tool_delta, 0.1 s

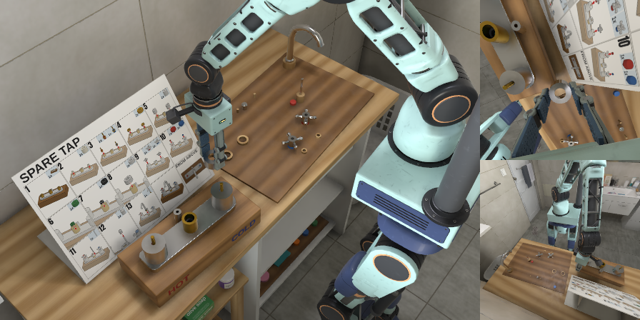R -75 988 851, 0 100 0, -65 0 76, 43. Base. Camera 1126, -1 76 65, 100 1 0

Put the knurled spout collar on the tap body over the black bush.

R529496489499501452490 B500500500
